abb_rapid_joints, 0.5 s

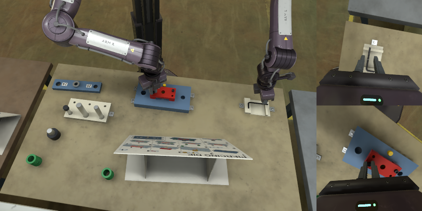R joints 58 32 -90 96 -75 -28 139, 392 -105 76, 0 -1 -100, -18 98 0, 10. L joints 67 36 -95 57 -65 -25 0, 575 363 70, 11 32 -94, 94 -34 0, 26. Torso joints 916. Base. Camera 888 -227 902, -45 13 -89, 29 96 -1
T_ROB_R: MoveAbsJ [58.4,32.4,-89.9,96.1,-75.1,-28.3,139.3], vmax, fine, tool0;
T_ROB_R: g_MoveTo 10.5;
T_ROB_L: MoveAbsJ [67.4,36.0,-95.1,56.9,-64.7,-25.3,0.5], vmax, fine, tool0;
T_ROB_L: g_MoveTo 26.3;
Set_torso [915.7];
Set_base [0.0,0.0,0.0];

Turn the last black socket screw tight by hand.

T_ROB_R: MoveAbsJ [60.4,32.6,-92.8,96.9,-73.2,-27.1,128.9], vmax, fine, tool0;
T_ROB_R: g_MoveTo 25.5;
T_ROB_L: MoveAbsJ [67.6,36.1,-95.1,57.1,-64.9,-25.3,0.6], vmax, fine, tool0;
Set_torso [914.2];
